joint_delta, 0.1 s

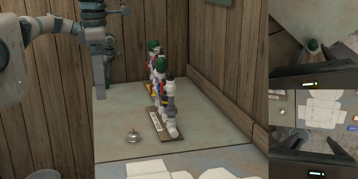R joints -16 134 26 129 127 -68 49, 417 -313 397, 0 0 -100, 0 -100 0, 128. L joints 75 82 -98 78 87 -78 -31, 419 743 66, -18 9 -98, -46 -89 1, 69. Torso joints 762. Base. Camera 440 -1114 682, 8 93 -36, 99 -11 -6

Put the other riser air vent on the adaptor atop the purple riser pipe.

L474488492487505534501500 B500500500
